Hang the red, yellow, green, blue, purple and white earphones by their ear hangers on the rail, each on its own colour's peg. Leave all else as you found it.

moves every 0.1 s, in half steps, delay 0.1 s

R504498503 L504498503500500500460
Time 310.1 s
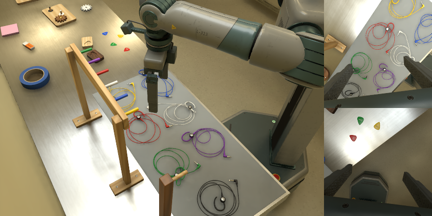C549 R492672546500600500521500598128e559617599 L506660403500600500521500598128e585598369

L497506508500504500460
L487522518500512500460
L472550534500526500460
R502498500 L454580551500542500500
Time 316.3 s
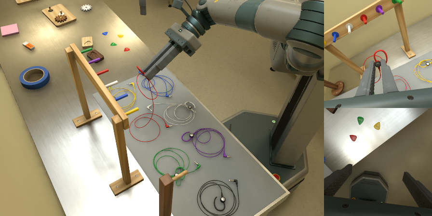C549 R492672546500600500521500598128e559617598 L497648414426546452456521588015e588586379

L501430492514484559500
L501458494508490534500
L502480498505496517500
hold
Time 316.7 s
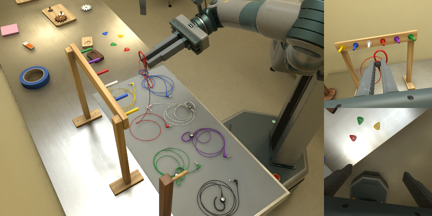C549 R492672546500600500521500598128e559617598 L497638412419525447445498584015e587586379

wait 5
L502498502
hold
hold
L492504501498500502500
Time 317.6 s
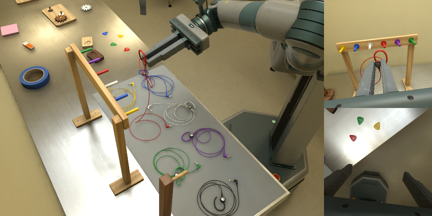C549 R492672546500600500521500598128e559617598 L497637412419525447445497583015e587586379

L480510497497500504500
L465518492497500508500
L453522490496500509500
L448524487496500511500
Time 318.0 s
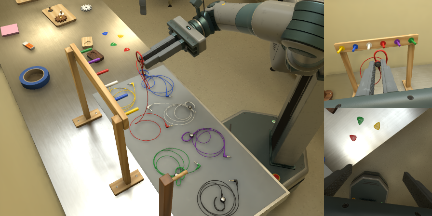C549 R492672546500600500521500598128e559617598 L493640411418522447445497583015e583588380

L446520484494500513500
L445516480494500513500
L445512478496502513500
L449508477496502511500
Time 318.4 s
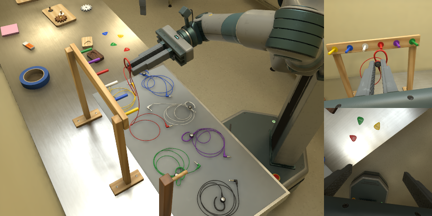C549 R492672546500600500521500598128e559617598 L483643408417515446445495583015e576592380

L454504476
L456498474
L454496472
L455496470500500502500
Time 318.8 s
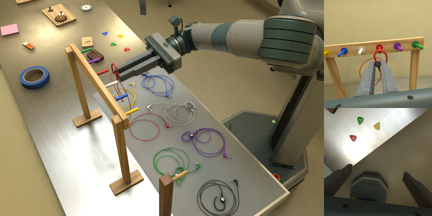C549 R492672546500600500521500598128e559617598 L475644404416511446445494584015e574596379

L456498472e488510500
L464502475
L473504483
L485504491
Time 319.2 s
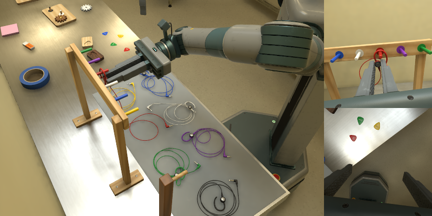C549 R492672546500600500521500598128e559617598 L468645399417511446445494583015e573597378

L494504497500500500518
hold
hold
hold
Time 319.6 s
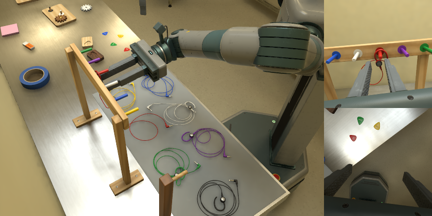C549 R492672546500600500521500598128e559617598 L466646398417511446445494583033e572598378

hold
hold
hold
hold
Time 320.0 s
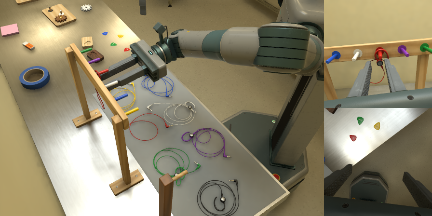C549 R492672546500600500521500598128e559617598 L466646398417511446445494583033e572598378

L504494503
hold
hold
hold
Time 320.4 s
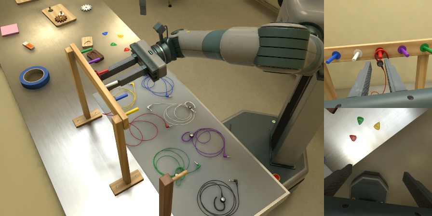C549 R492672546500600500521500598128e559617598 L466645398417511446445494583033e572598378

hold
hold
hold
hold
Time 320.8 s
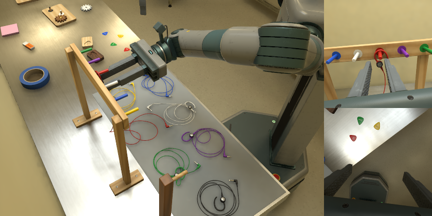C549 R492672546500600500521500598128e559617598 L466645398417511446445494583033e572598378

hold
hold
hold
L515506509
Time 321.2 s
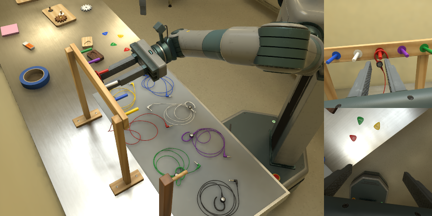C549 R492672546500600500521500598128e559617598 L466645398417511446445494583033e572598378

L525516517498500498500
L543534532496502489500
L555548546492504476500
L554558562484508452500e489482527
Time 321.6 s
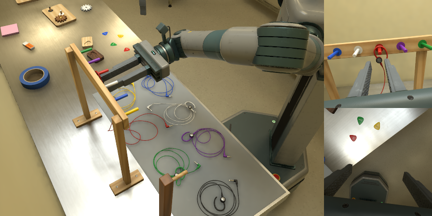C549 R492672546500600500521500598128e559617598 L470649401417513446446497584033e571597379

L546562573478514431515e490478531
L530564583473522414500e485484530
L515564588472530406500e476492530
L498564591475538402500e465498534
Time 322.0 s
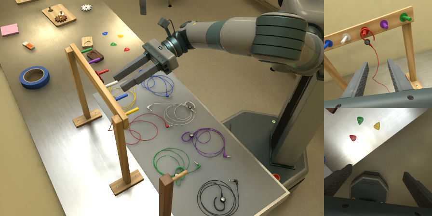C549 R492672546500600500521500598128e559617598 L477659413422536450457526586048e569594384

L484564593479546403500e453510536
L473562593482554405500e443522537
L468564590486562408500e435528543
L465568585491568411500e430534549
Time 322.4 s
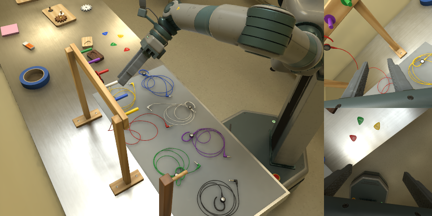C549 R492672546500600500521500598128e559617598 L474670427440569460499549587048e561596390

L463570581497572414500e423544553
L462576575504576419500
L464580567511580425500
L470588554517582430500
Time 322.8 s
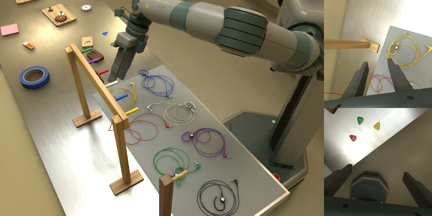C549 R492672546500600500521500598128e559617598 L467682439467592477554538575048e549604398

L476588542521580439500
L487576528521566453500
L493556515518548467500
L501530508511528482500
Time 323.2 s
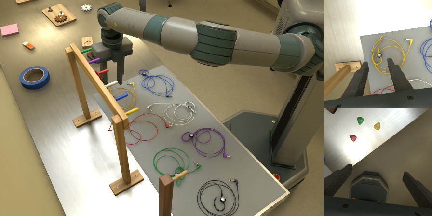C549 R492672546500600500521500598128e559617598 L463694445493600494586509551048e540615403

hold
L504502503
hold
hold
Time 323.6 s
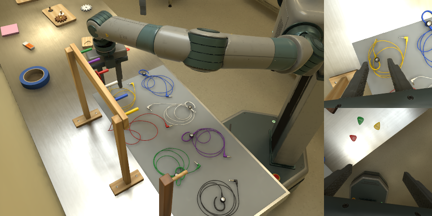C549 R492672546500600500521500598128e559617599 L463698446501600500591499540048e537620404

hold
hold
L500516500500496500480
L498536500500492500500
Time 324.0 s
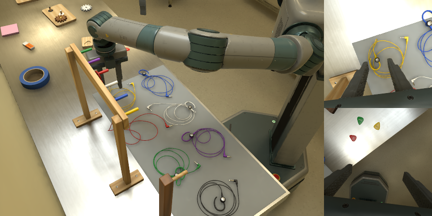C549 R492672546500600500521500598128e559617598 L463699446500600500591500541029e537620404

L498556498500490500500
L498562500500490500500
L500554500500492502500
L502536500
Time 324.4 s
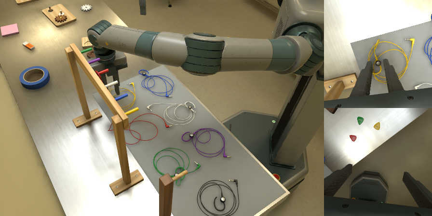C549 R492672546500600500521500598128e559617598 L462709445501600500589499546028e535624404

L504520501
L504508501
L502502502500500500500
hold
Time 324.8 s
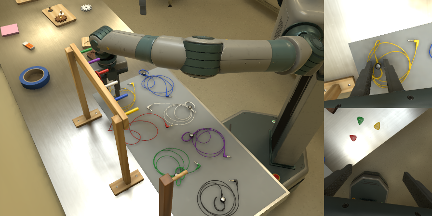C549 R492672546500600500521500598128e559617598 L462711445500600500589500546028e535625404

L502498502500500500484
hold
L504498501
hold
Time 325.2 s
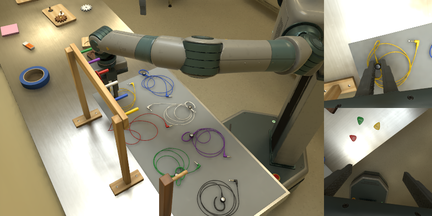C549 R492672546500600500521500598128e559617598 L462711445500600500589500546016e535625404

L504498501500500500495
hold
hold
L504474499
L508446491498502502500
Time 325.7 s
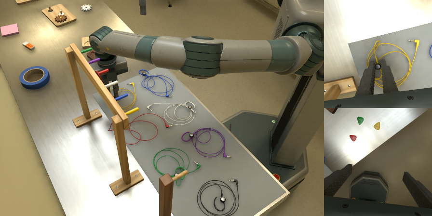C549 R492672546500600500521500598128e559617598 L462711445500600500589500546016e535625404

L520406469492514511500
L536380445484526522500
L553368418472544534500
L565370398458558541500
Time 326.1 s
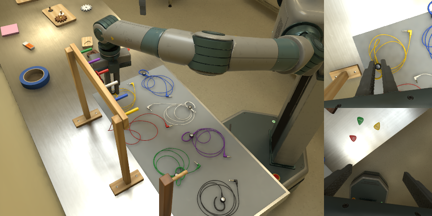C549 R492672546500600500521500598128e559617599 L466695438490599493593512535016e544615396

L572382383447568545500
L575392375437570546500
L576400369430568542500
L579406366424564539500
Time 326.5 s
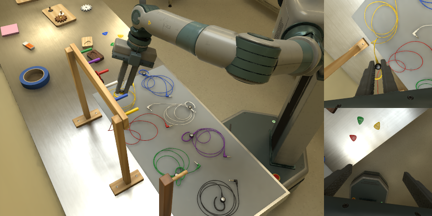C549 R492672546500600500521500598128e559617598 L477677418459587473591540491016e565607377

L579410362418560536500e624542388
L579414364415554534500e622574386
L573420373416544528500e608598397
L566426382419534524500
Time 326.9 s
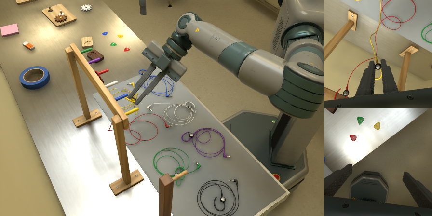C549 R492672546500600500521500598128e559617598 L490663396433561458572542445016e587617357

L557434396425526521500
L546440413436518517500
L537446429445514515500
L531450439449510513500e508710477
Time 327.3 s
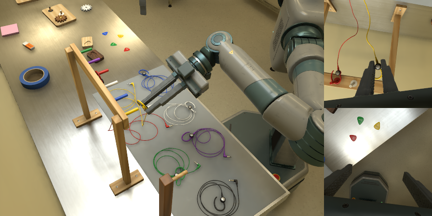C549 R492672546500600500521500598128e559617598 L498653381421536450559524423016e598642346

L529452442451508512500e499710496
L522452447455504510500e499666506
L516454456462502509500e507610507
L511468472
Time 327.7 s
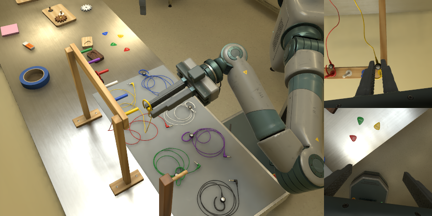C549 R492672546500600500521500598128e559617598 L501646373417519448554507416016e598671346

L508482487
hold
hold
hold
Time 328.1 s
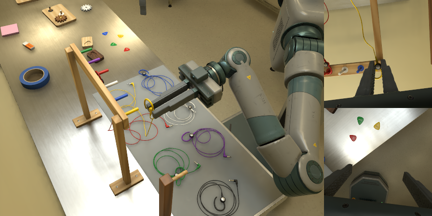C549 R492672546500600500521500598128e559617598 L501644372417515446555504416016e598674346

hold
L487496492494500501500
L475496481489500502500
L462496473489500502500
L458498472493500503500
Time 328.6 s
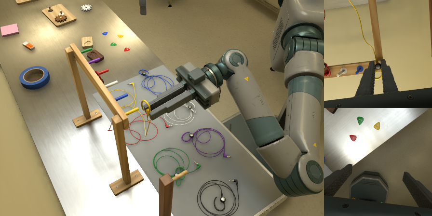C549 R492672546500600500521500598128e559617598 L498644369417512446555501416016e599675346

L458498472
L462498475
L471500481
L478504486
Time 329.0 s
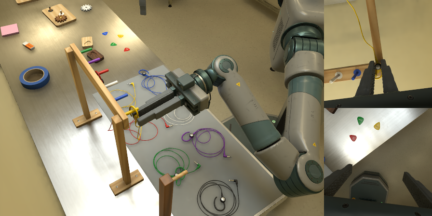C549 R492672546500600500521500598128e559617598 L491644365417511446555500416016e599674346

L489506492
L496504497500500500518
hold
hold
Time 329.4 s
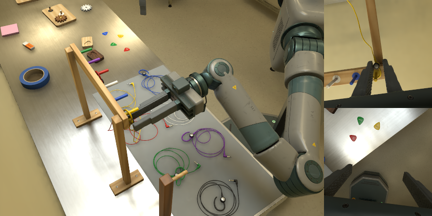C549 R492672546500600500521500598128e559617598 L489645364417511446555500416034e599675346

hold
hold
hold
hold
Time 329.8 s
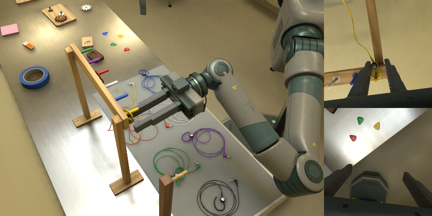C549 R492672546500600500521500598128e559617598 L489645364417511446555500416034e599675346

hold
hold
hold
hold
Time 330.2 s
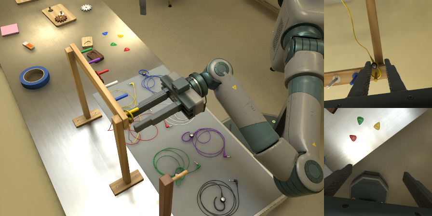C549 R492672546500600500521500598128e559617598 L489645364417511446555500416034e599675346

L513506508
L524516514
L544532526507500495500
L561546533518498491500
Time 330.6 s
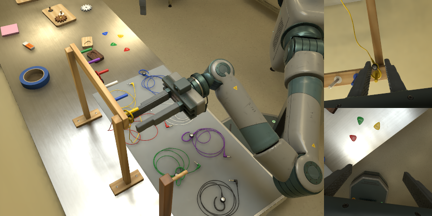C549 R492672546500600500521500598128e559617598 L491647365417511446555500416034e599676346

L573556535536496480500
L578564532552492471515
L580570520566486461500
L579574510573482456500e491460496
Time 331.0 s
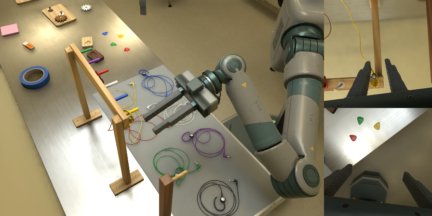C549 R492672546500600500521500598128e559617598 L503658370422535449558513420049e598679347

L576578497575476452500e504454491
L569582488574472448500e515452486
L563586479572468448500e518456489
L553588475569466445500e516460491
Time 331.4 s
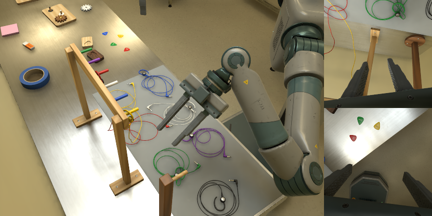C549 R492672546500600500521500598128e559617598 L514671369442572462574525437049e599674345

L543592473565462444500e509464494
L535596476561460442500e503462494
L526596480555458443500e494454497
L519592485549460444500e490446498
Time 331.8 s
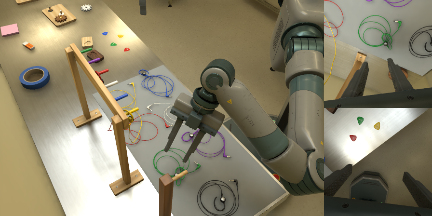C549 R492672546500600500521500598128e559617598 L520687364476595483591517463049e601668344

L514574490539466454500e490442498
L511554496526476466500e490448500
L506530499514486480500
hold
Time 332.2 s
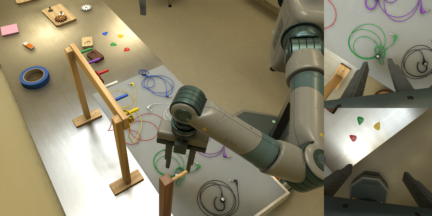C549 R492672546500600500521500598128e559617599 L521698363499600499598500480049e599660344

hold
hold
hold
L500518500500500500480
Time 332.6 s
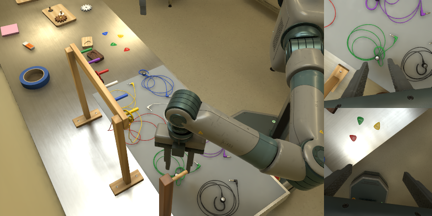C549 R492672546500600500521500598128e559617598 L521698363501600500598499481049e599659344

L500538502
L500558502
L500562502
L502552500
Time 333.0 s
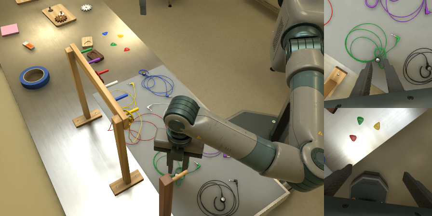C549 R492672546500600500521500598128e559617598 L521706363501600500598499481029e599663344

L502538500
hold
L502508500
hold
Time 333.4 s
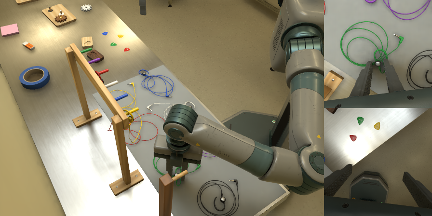C549 R492672546500600500521500598128e559617598 L520711363501600500598499481029e600665344

hold
L504498503500500502483
hold
L504498503
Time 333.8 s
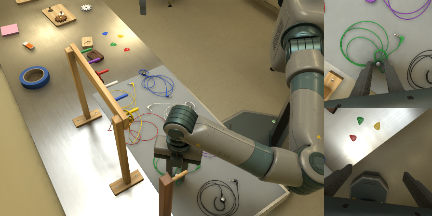C549 R492672546500600500521500598128e559617598 L520711363500600500598500481015e600666344

hold
hold
L502498500500500500495
hold
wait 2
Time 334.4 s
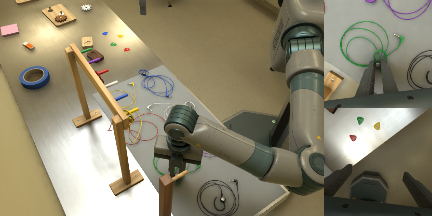C549 R492672546500600500521500598128e559617598 L520711363500600500598500481016e600666344

hold
hold
hold
hold
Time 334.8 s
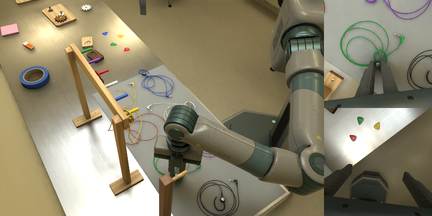C549 R492672546500600500521500598128e559617598 L520711363500600500598500481016e600666344

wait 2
L501478504
L499456508500498502500
L488422522497488508500
L475398538493474515500
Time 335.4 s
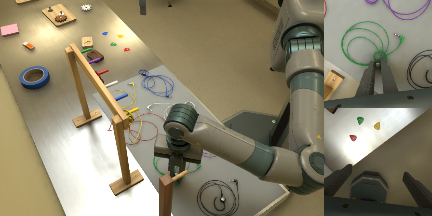C549 R492672546500600500521500598128e559617598 L520708363500600499598500481016e599663344

L459386560487452528500
L448390574485430540500
L441400583487418552500
L436408588491412559500
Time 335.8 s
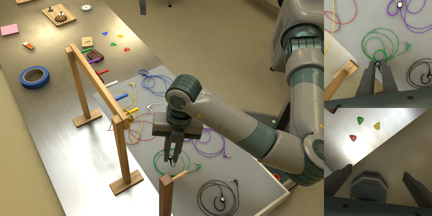C549 R492672546500600500521500598128e559617599 L513691372486598490599515508016e596648346

L433416592499414565500
L431422593504416570500
L430428595509422573500e455394545
L430432595513426575500e442406553
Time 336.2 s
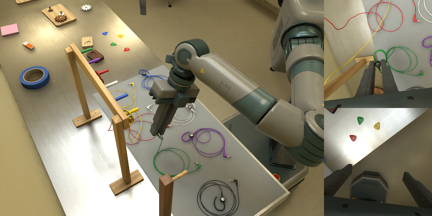C549 R492672546500600500521500598128e559617598 L502678386461588473572547550016e591630351

L428436597519430578500e430410565
L424436598524432581500e417414577
L421436602529436586500e409416589
L421434604533442591500e399430600
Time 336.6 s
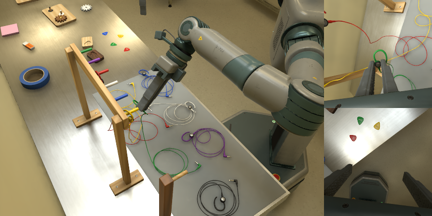C549 R492672546500600500521500598128e559617598 L490668401440569460522562575015e579615362

L418434605538448596500e391446609
L418432605541454599500e389464612
L419428601545462601500e390482615
L422424594545470599500e398498608
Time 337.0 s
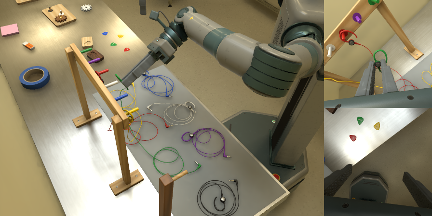C549 R492672546500600500521500598128e559617598 L476657417425542450468544584015e562607380

L433426578541478591500
L452436552534486571500
L470450529524492549500
L488468512513498529500
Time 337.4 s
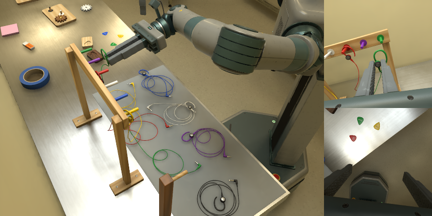C549 R492672546500600500521500598128e559617598 L465647428418516445445504584015e551608391

hold
L502494502
hold
hold
